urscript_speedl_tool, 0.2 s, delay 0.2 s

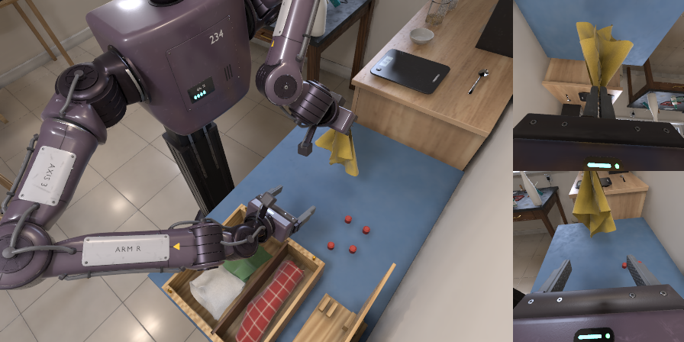R 23 676 397, 59 42 69, 76 0 -65, 91. L 147 563 546, 42 77 48, -76 1 65, 3. Base. Camera 901, -8 80 59, 99 10 0

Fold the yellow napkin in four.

speedl(in_tool([0.000, 0.000, 0.000, 0.00, 0.00, 0.00]), a=5) # right
rq_move(45) # right
speedl(in_tool([0.000, 0.000, 0.000, 0.00, 0.00, 0.00]), a=5) # left
rq_move(245) # left
set_base([0.000, 0.000, 0.00])
